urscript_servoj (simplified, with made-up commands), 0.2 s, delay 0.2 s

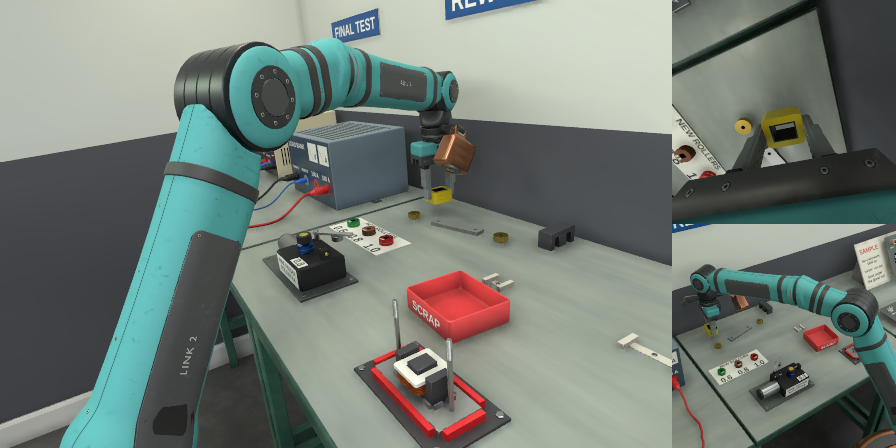R joints -13 29 71 0 79 125, 922 193 51, 0 0 -100, 93 -38 0, 49. Camera 129 -408 357, 58 74 -34, 75 -65 -12
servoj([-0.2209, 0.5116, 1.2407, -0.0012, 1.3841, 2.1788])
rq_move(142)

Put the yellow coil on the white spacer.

servoj([-0.1614, 0.3071, 1.4801, 0.0000, 1.3513, 1.6362])
rq_move(162)
